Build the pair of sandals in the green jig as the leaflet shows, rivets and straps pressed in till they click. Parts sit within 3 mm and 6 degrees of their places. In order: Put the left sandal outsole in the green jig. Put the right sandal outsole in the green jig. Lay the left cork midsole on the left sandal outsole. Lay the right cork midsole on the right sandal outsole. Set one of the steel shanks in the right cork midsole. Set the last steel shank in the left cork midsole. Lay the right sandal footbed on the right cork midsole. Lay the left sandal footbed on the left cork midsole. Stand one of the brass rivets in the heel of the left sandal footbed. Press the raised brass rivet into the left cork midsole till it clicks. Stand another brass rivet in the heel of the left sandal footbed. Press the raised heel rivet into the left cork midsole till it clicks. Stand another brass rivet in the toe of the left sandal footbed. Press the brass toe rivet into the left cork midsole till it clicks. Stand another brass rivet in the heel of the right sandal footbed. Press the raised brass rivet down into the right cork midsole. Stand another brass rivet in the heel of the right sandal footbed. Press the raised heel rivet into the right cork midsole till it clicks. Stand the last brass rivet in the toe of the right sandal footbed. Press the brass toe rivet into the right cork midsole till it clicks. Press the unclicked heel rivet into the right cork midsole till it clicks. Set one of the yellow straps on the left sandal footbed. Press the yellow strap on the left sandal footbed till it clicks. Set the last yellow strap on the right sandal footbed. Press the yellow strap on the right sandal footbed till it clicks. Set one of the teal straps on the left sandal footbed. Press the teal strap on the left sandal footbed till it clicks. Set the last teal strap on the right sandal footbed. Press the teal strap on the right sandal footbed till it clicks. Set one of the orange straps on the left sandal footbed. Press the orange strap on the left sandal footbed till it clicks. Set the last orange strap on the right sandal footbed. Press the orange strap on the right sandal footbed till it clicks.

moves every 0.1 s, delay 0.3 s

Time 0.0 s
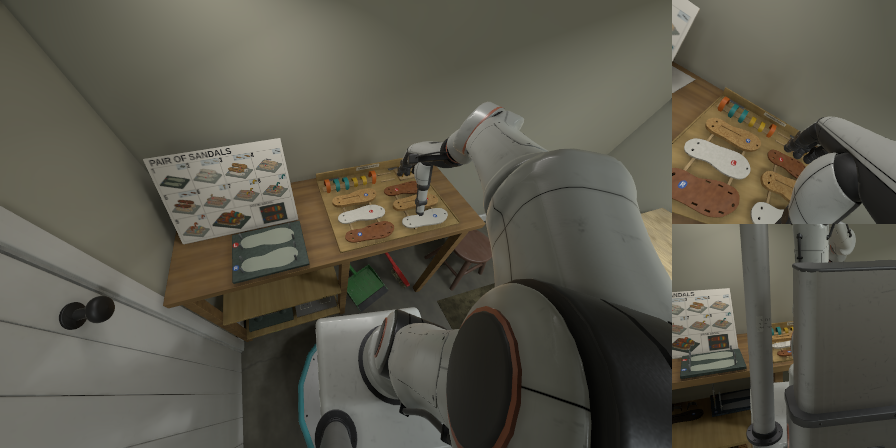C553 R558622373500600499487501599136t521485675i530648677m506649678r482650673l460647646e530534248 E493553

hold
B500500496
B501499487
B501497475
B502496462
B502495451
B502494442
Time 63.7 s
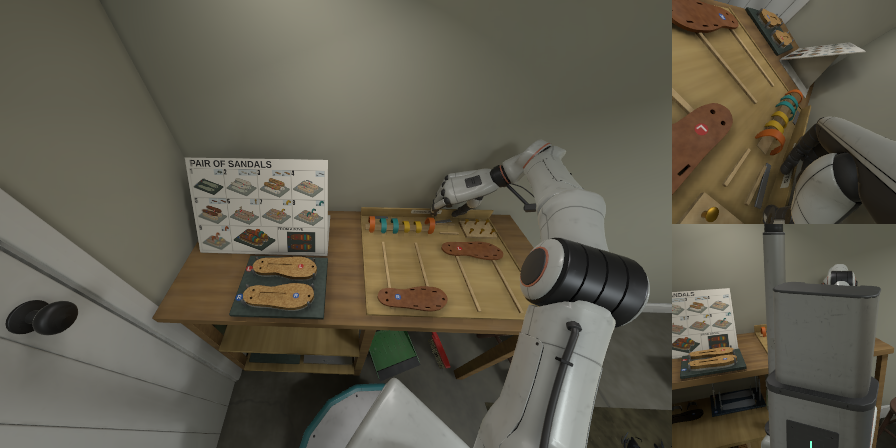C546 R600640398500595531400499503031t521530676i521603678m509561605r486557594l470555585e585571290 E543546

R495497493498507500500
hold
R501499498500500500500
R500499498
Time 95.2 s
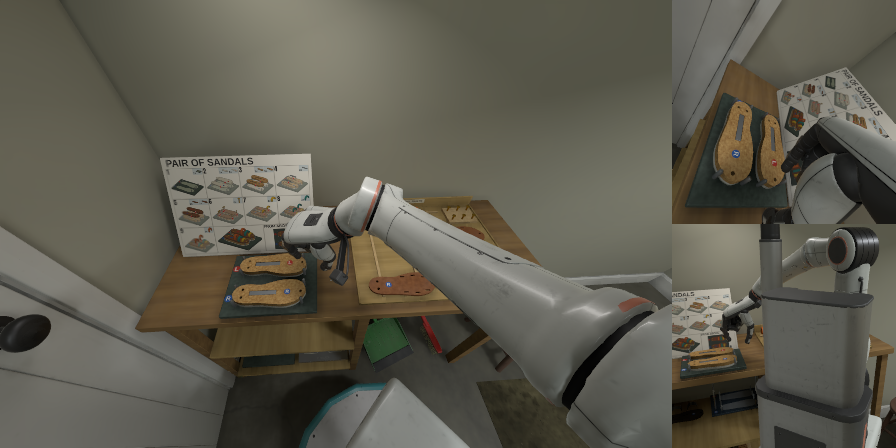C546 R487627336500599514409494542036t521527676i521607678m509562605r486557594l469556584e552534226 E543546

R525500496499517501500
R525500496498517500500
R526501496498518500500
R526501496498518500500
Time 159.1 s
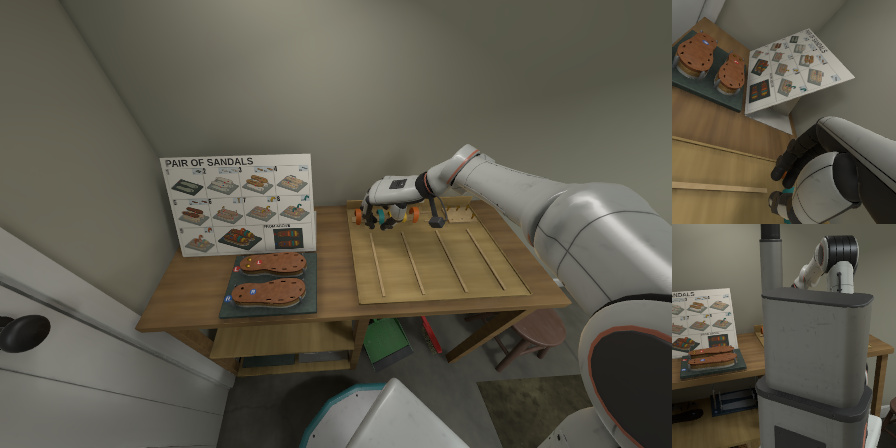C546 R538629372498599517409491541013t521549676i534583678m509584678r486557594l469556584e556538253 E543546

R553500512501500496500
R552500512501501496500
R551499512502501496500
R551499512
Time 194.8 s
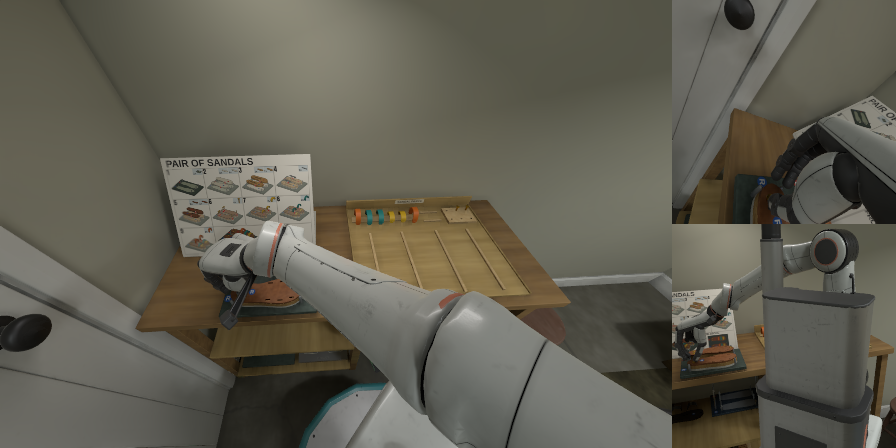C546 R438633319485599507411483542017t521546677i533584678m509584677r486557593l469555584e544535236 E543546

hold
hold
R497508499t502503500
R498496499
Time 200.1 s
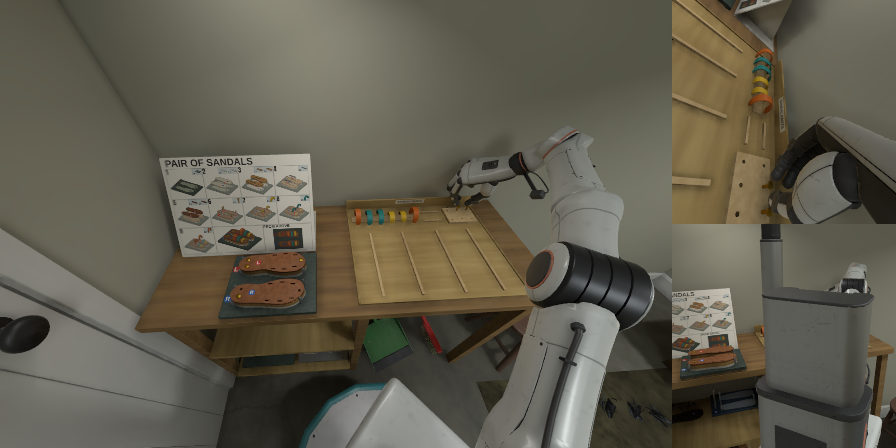C546 R615634406512596524410500543013t521549677i533584678m509584677r486557593l469555584e589574291 E543546

R500502500
R500507500
R500510499
R500509499500500499500
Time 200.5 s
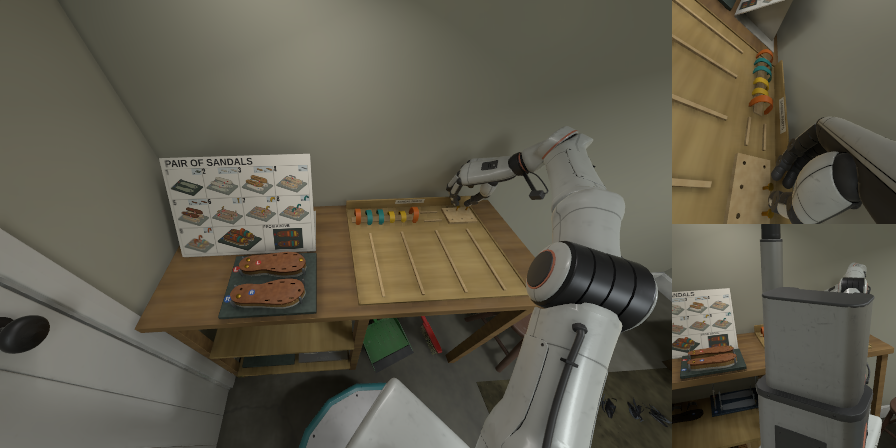C546 R615634405512596524410500543013t521549677i533584678m509584677r486557593l469555584e589574290 E543546

R500508499
R500505499
R500502498
R500500498
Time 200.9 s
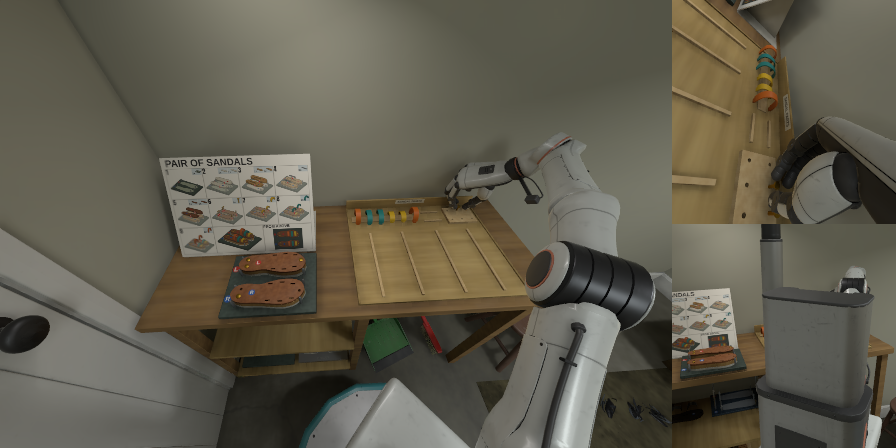C546 R615638406512596524410501543013t521549677i533584678m509584677r486557593l469555584e588574291 E543546

hold
hold
Rt500506500i500496501m500496501
R500499499
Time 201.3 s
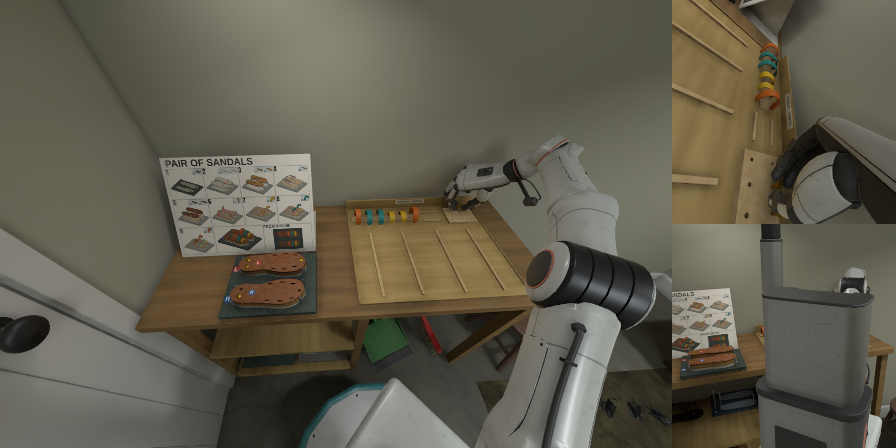C546 R615639406512596524410501543013t521549677i533584678m509584677r486557593l469555584e588574291 E543546

Rt500506500i500495500m500495500
Rt500506499i500493499m500494499
Rt500500499i500497499m500494499
Rm500495500
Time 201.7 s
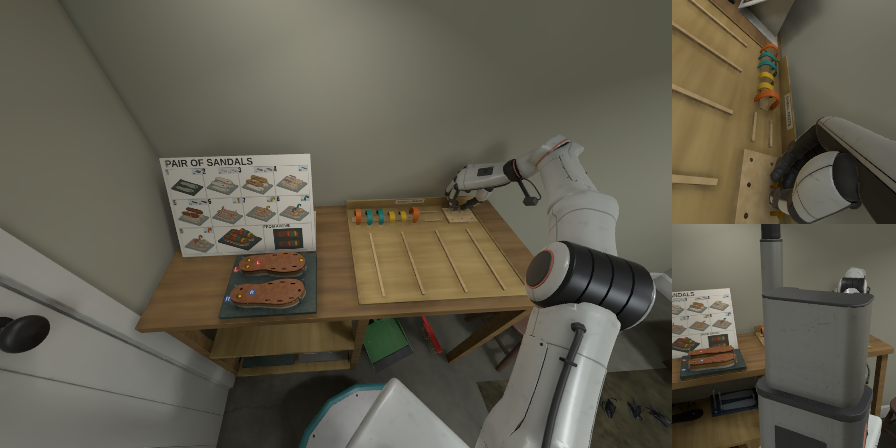C546 R615639406512596524410501543006t521554677i534581679m509580678r486557593l469555584e588574291 E543546

Rt501506499i499497499m500500499
Rt501511497i499496499m500501499r500500496l501501497
Rt501511497l502501496
Ri499495498m500498499r500500496
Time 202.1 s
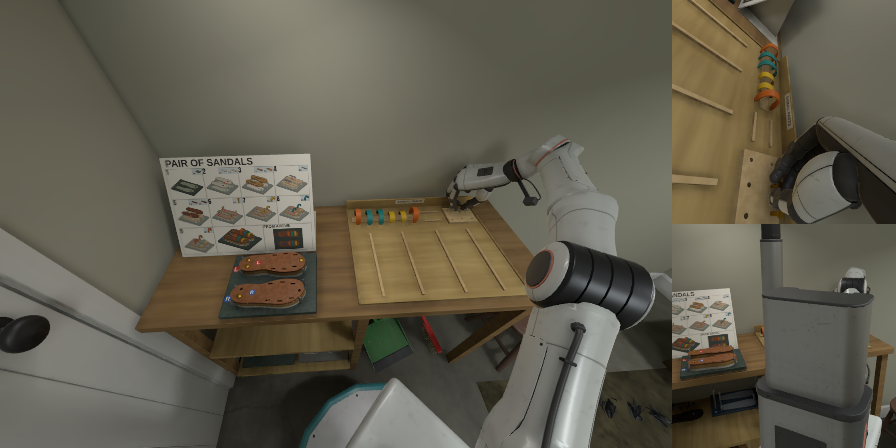C546 R615639406512596524410501543002t521553677i534579678m509575678r486557593l469555584e588574291 E543546

R500499499t502507498r500500496l501501496
R500496499r500500496
R500493499r500501496l500501497
R499490499r500501496l500501497
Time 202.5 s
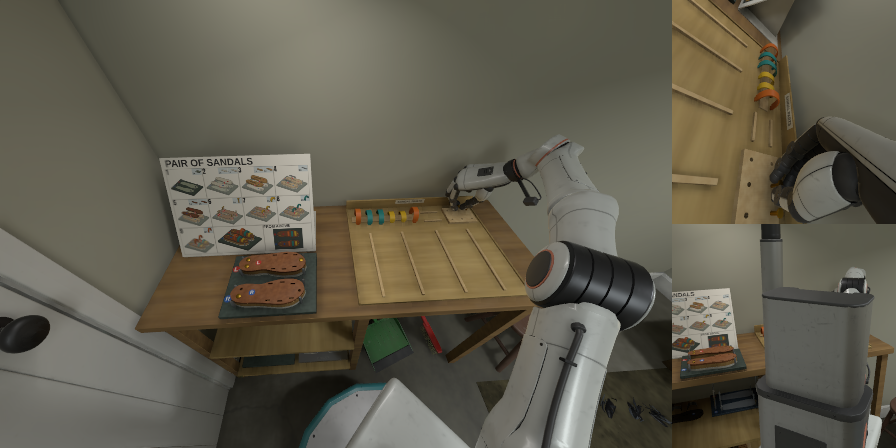C546 R615639406512596524410501543000t521557676i534579678m509577677r486557589l470556581e588574291 E543546

R500486498
R500480498r500501496l500501497
R496476497
R490473494r499501497l500501497
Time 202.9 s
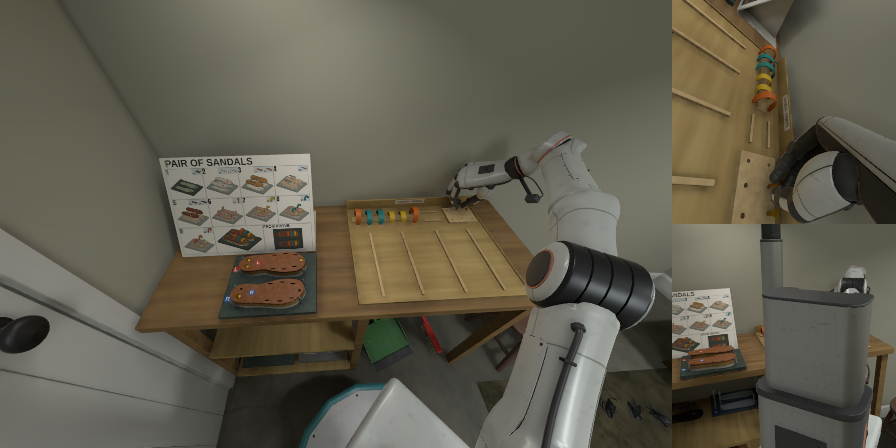C546 R614637406512596524410501543000t521557676i534579678m509577677r486558584l470558576e588574291 E543546

R480478489
R469488484r499502498
R461497481
R456499478
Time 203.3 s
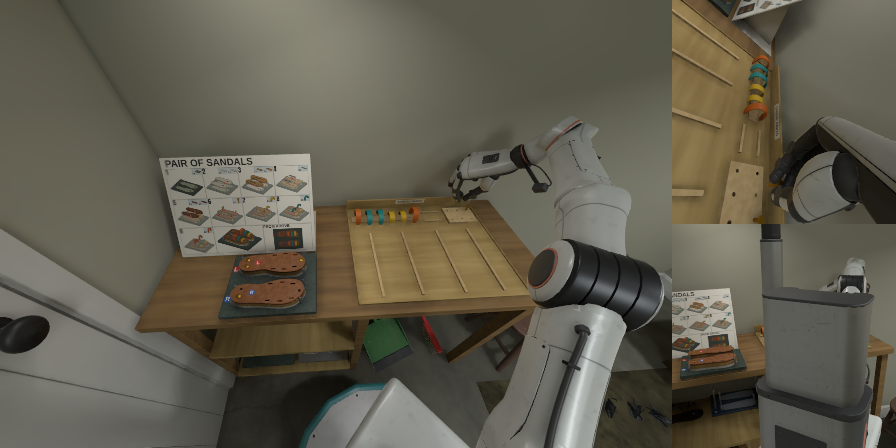C546 R612626404512596524410501543000t521557676i534578678m509576677r486559581l469559573e587571289 E543546

R453498476
R451498475
R450499475
R452499475
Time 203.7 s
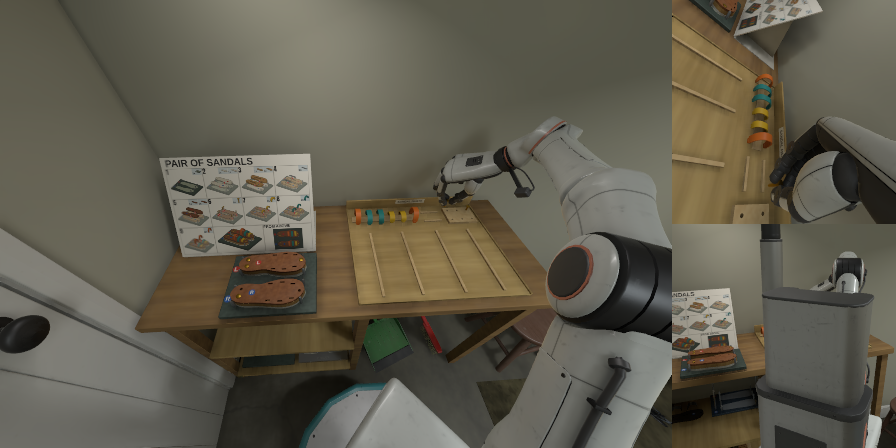C546 R594625396513596524410501543000t521557676i534579678m509576677r485560579l469559572e577555279 E543546

R451498475
R451498475
R452499476
R452499476
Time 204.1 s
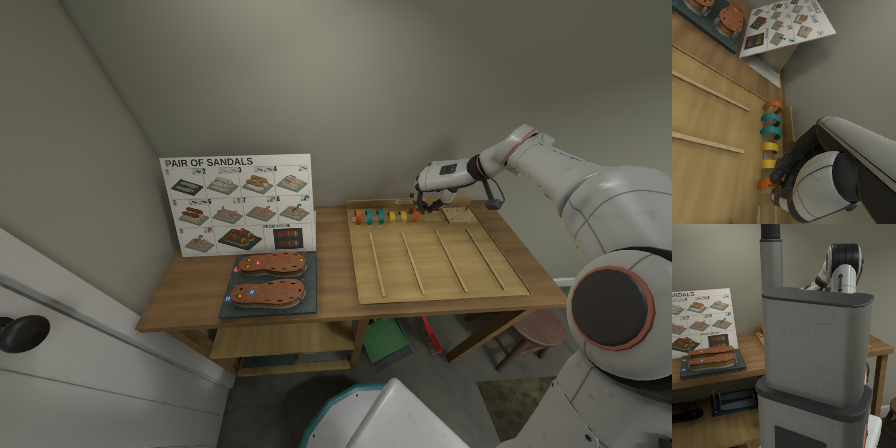C546 R573625385513596524410502543000t521557676i534579678m509576677r485560579l469559572e566544265 E543546

R450498475
R450498475
R451499475
R452499476
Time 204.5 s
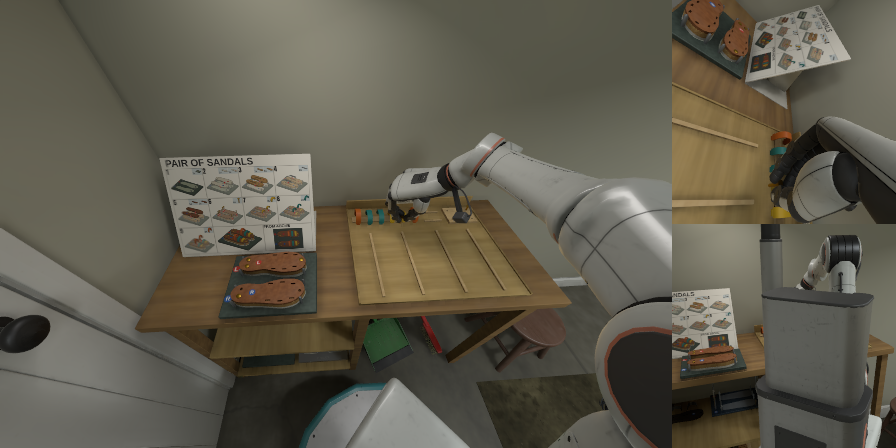C546 R549625373513596524410502543000t521557676i534579678m509576677r485560579l469559572e556537249 E543546

R452499476500499502500
R452499476
R451499476
R451498475500500501500
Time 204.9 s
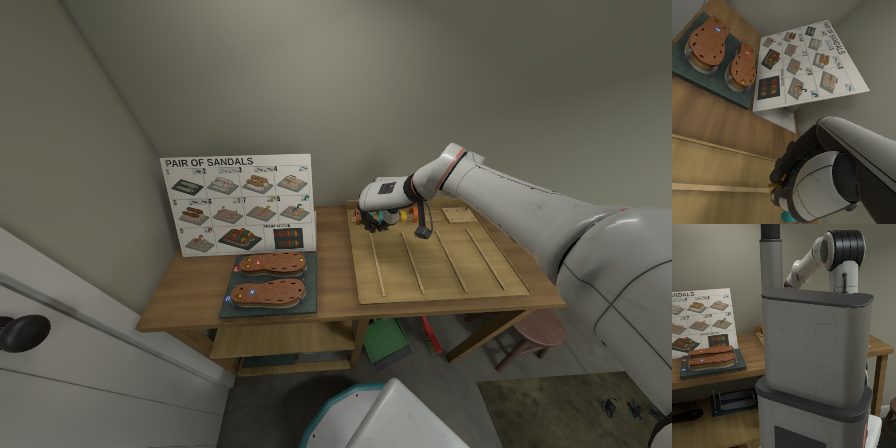C546 R530625364513596524410502543000t521557676i534579678m509576677r485560579l469559572e553535241 E543546

R452499476
R452499476
R451499475
R452498476
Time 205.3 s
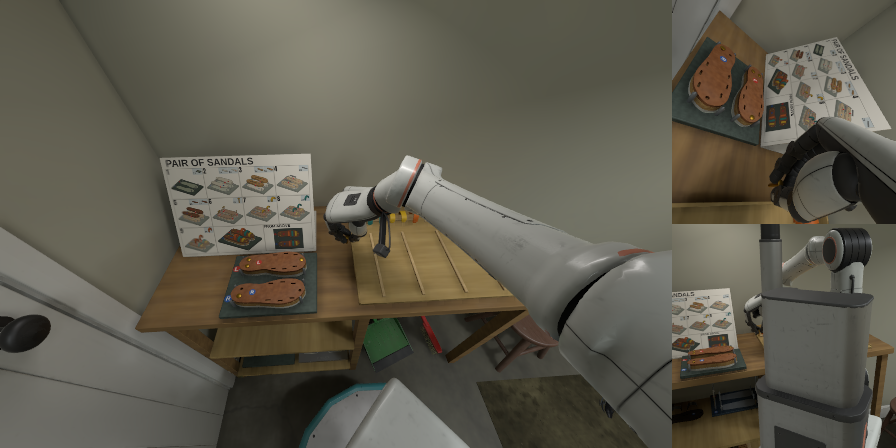C546 R509625354513596524410502543000t521557676i534579678m509576677r485560579l469559572e551534232 E543546

R451499476
R452499476
R452499476
R451499476
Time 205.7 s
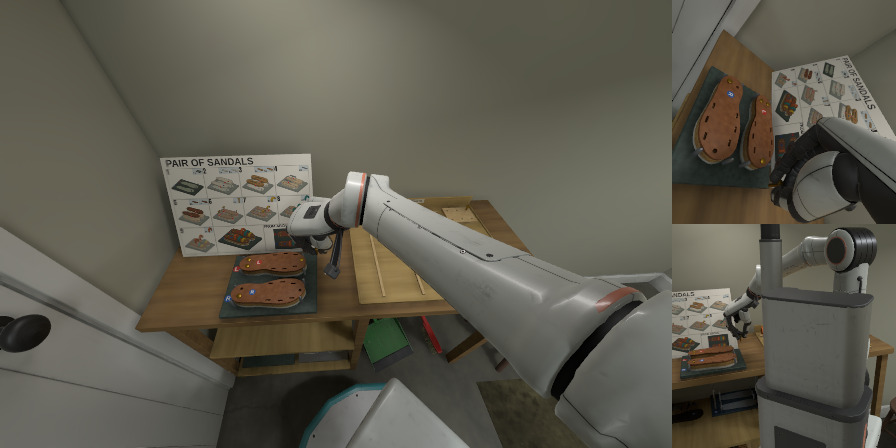C546 R485625342513596524410502543000t521557676i534579678m509576677r485560579l469559572e552534227 E543546

R452499476
R453499476
R456499478
R463500482
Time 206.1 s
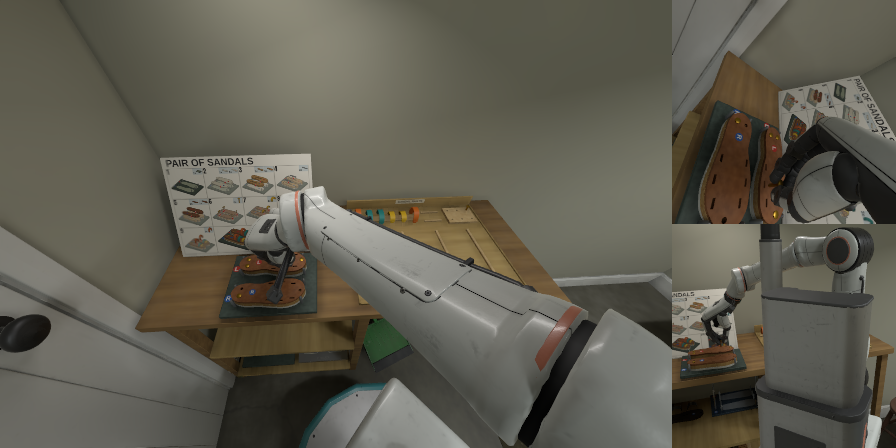C546 R464625331513596524410502543000t521557676i534579678m509576677r485560579l469559572e550534229 E543546

R470502485
R479505489
R487507493
R495505497
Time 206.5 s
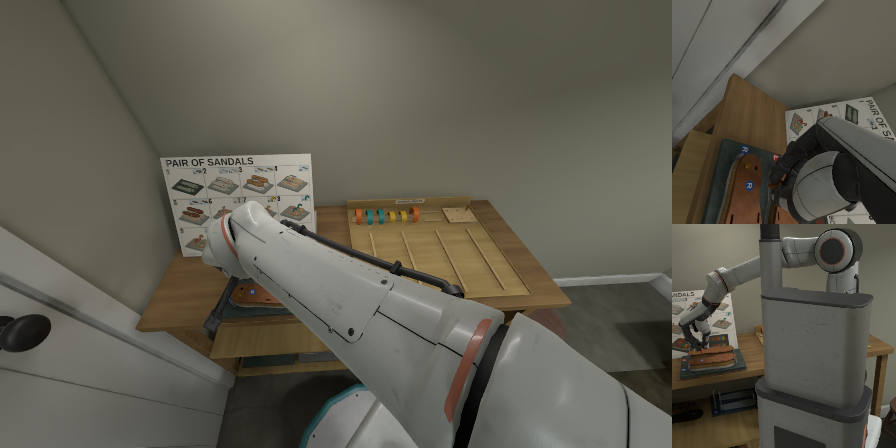C546 R448625324513596524410502543000t521557676i534579678m509576677r485560579l469559572e547534232 E543546

hold
R501499500
hold
Rt503507498i499494498
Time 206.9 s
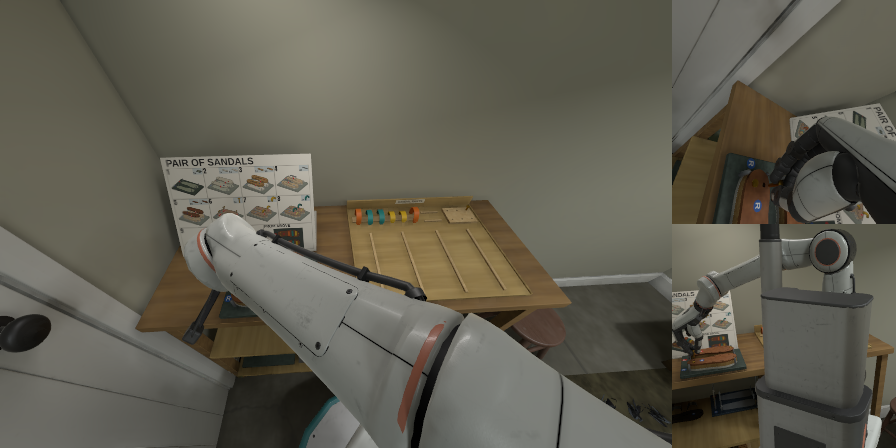C546 R443628321513596524410501543000t521557676i534579678m509576677r485560579l469559572e544534233 E543546

hold
R502500500
hold
hold
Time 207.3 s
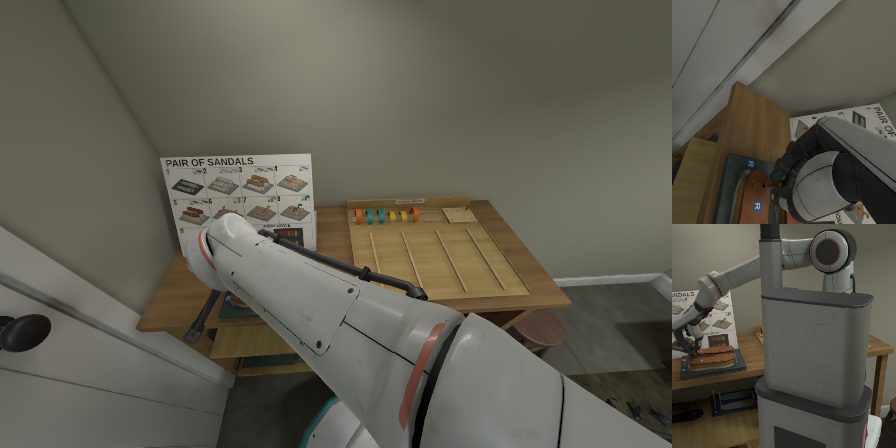C546 R443628321513596524410501543000t521557676i534578678m509576677r485560579l469559572e544534233 E543546

Rt502505499i498495499m500499500r500500501l501500501
R500501499501500498500r500500502l501500502
R498503497502500495500l501499502
R497504496503500494500r500500502l501499502
